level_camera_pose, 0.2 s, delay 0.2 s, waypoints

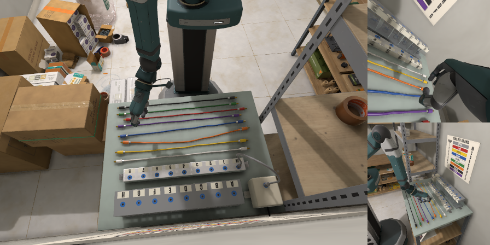R -197 723 363, -16 97 -20, -38 -25 -89, 12, tips 18 28 107, 18 66 108, 7 43 74. Base. Camera 827, -3 90 44, 100 3 0
R451681341484597480462475411012t500500500i500500500m500500500 B500500500

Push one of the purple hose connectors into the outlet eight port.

R427681345465594500478491403012
